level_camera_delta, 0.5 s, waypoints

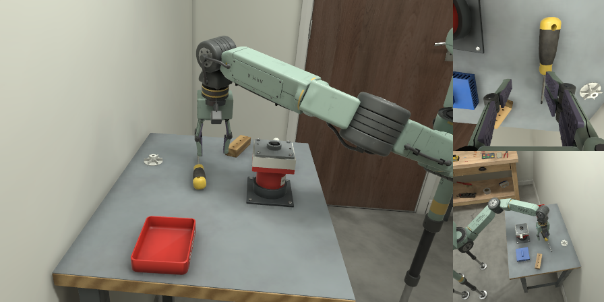R -19 395 857, -2 99 16, -100 0 -8, 54. Base. Camera 473, 2 43 90, 100 -4 0

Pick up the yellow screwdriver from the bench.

R500500499500500500500 B538546499
